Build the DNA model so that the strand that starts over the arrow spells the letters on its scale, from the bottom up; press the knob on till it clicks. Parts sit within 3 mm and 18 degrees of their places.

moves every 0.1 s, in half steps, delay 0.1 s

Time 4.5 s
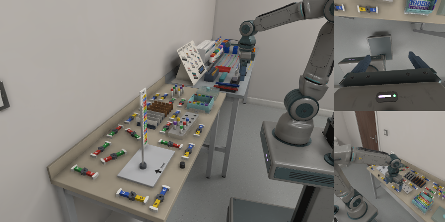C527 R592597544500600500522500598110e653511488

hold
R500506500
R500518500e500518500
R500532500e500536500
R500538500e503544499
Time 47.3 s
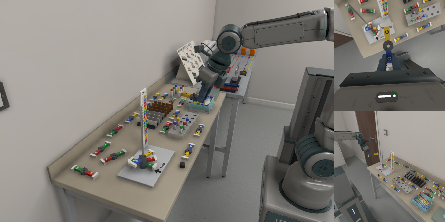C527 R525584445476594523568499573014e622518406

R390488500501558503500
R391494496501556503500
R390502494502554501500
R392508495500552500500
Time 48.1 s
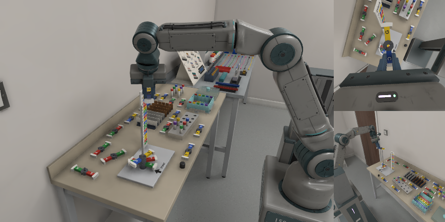C527 R480585444500594533600499503014e566533411

R483520494500508500500e477518505
R497508497
hold
hold
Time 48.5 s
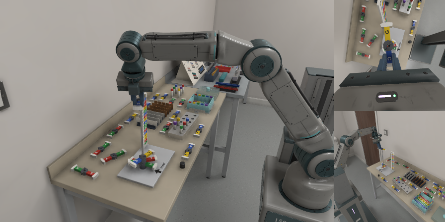C527 R473590443503594534600498494014e558538411

R501508498
R499516496501500503500
R499522497
R501526498
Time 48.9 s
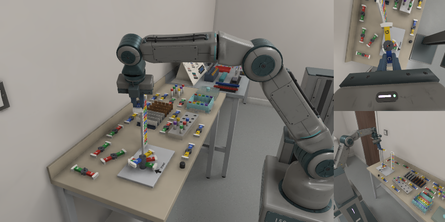C527 R473592442502594534600499494014e559538411

R500550500
R499578497
R499596497
R499604497
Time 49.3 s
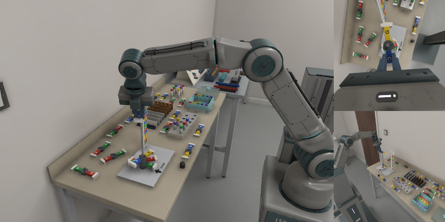C527 R474604443503594534600499494014e559538411

R499610497
R498610499e473522505
R498610499
R498608499
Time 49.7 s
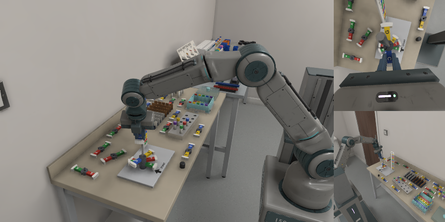C527 R474628443503594534600499494014e555542410

R499600497
R499586497
R498560499
R499534497
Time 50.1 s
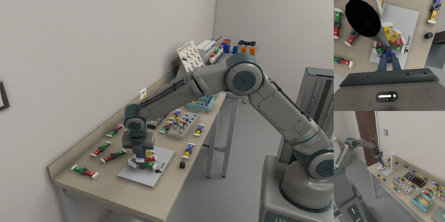C527 R474648443503594534600499494014e548548410

R499514497
hold
hold
R500500500500500500500
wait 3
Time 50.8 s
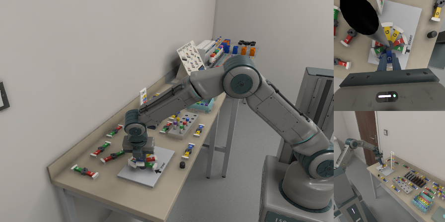C527 R474650443502594534600500494014e546550410

R500500500500500500514
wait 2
R500498500
hold
R499488496498500499500
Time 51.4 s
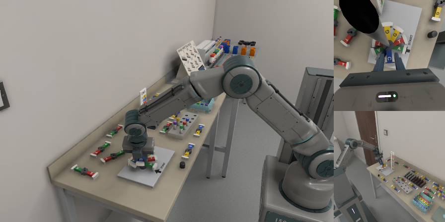C527 R474651442502594535600500494028e546550409

R499474489
R509462486500498500500
R524460485500496500500
R552464490500488500500
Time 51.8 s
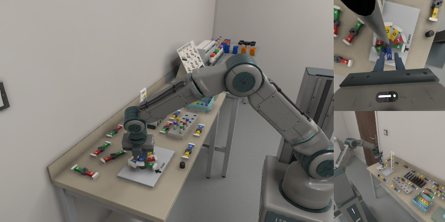C527 R474646441502594534600499495028e548547409

R578472501500478500500
R593478517500470500500
R595482532501466498500
R583486554501464498500
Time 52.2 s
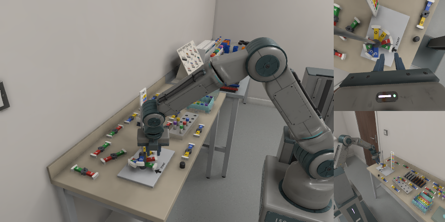C527 R489640441497594534600500509028e562535409

R566488571498462499500
R546490588498460499500e549478549
R526492598501460498500e532490555
R507494602501460498500
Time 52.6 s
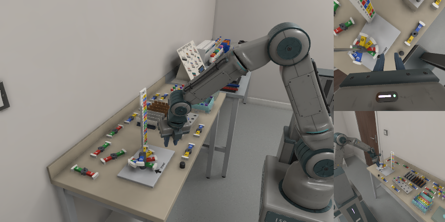C527 R503637454488594531593500536028e576527415

R497496602500460500500
R490498604500462500500
R488498604500462500500
R491498600500464500500
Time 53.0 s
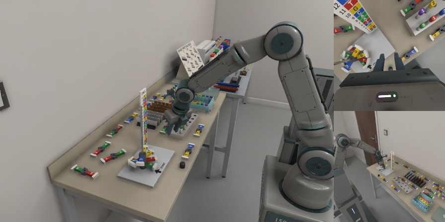C527 R504636476480594527579500561028e579529428

R498498597500470500500
R506498576500480500500
R510500550500488500500
R509500524
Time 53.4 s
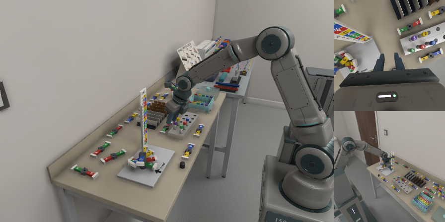C527 R503636496475594521564500576028e580533443

hold
R500498500
hold
hold
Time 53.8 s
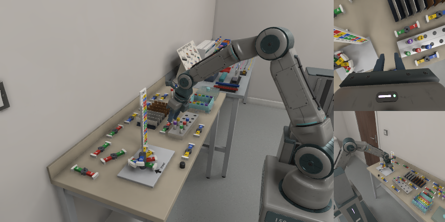C527 R504636499474594521563500578028e581534445

hold
B501500498
B507500491
B517500480
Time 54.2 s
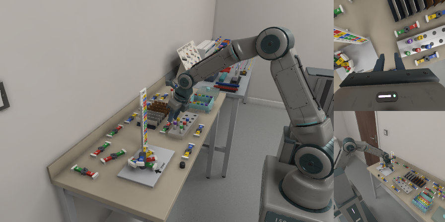C527 R504636499474594521563500578028e581534444

R501500498 B528499468
R501500498 B538499459
B546498450
R500500500 B553498441
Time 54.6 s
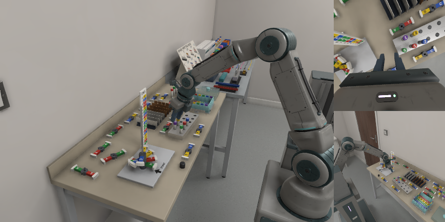C527 R508636500476594523571500571028e579534439

B559497432
B564496426
R500500500 B567495421
B569495420
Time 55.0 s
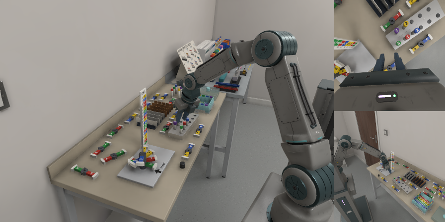C527 R515636499482594528584500555028e572534425

R499500502500502500500 B569495421
B567495423
R500500500 B564495426
B559496432
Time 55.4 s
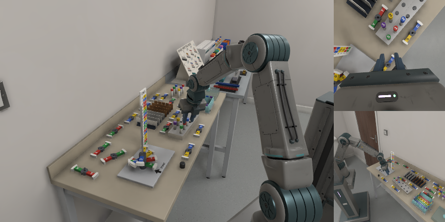C527 R523636496489594531594500533028e561534411

B553497440
B546497448
R499500502 B537498457
B528498468
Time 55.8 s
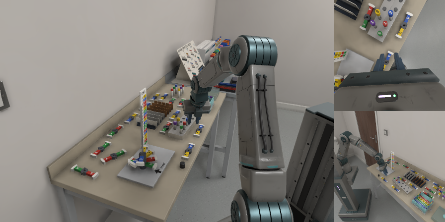C527 R528636493495594533599500516028e550534402

R498500499 B518499481
R498500499500498500500
hold
hold
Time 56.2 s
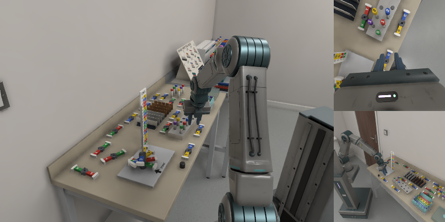C527 R528636492496594533599500512028e545534399

hold
hold
hold
hold
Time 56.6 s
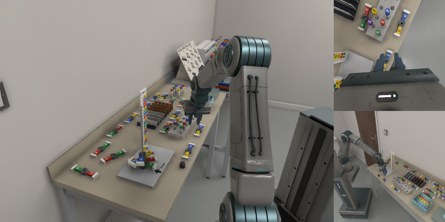C527 R529636492496594533599500512028e546534400

hold
hold
hold
R502498511500502500500
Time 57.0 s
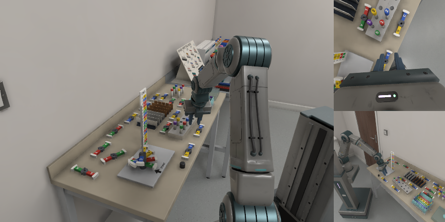C527 R529636492496594533599500512028e546534400

R508502526500506500500
R515520548500518500500
R522540567500530500500
R525554576500538500500
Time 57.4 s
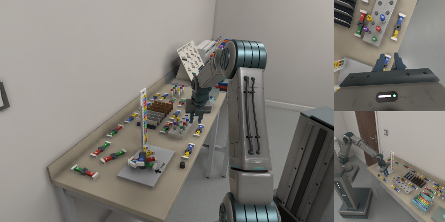C527 R531638499499594533600500503028e545537404

R526560579500542500500
R525564574501540498500
R522564565501536498500
R516550546502524501500
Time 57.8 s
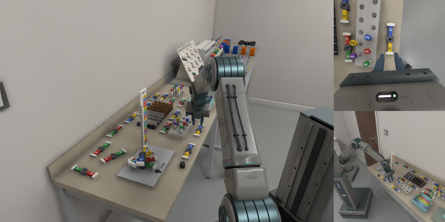C527 R537651515509595531597499474028e539551419

R509534524502514501500
R505516510
hold
hold
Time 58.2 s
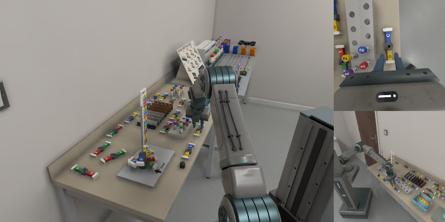C527 R538658520512594531594500465028e536560425

hold
hold
R500510500
R501524498
R501540498
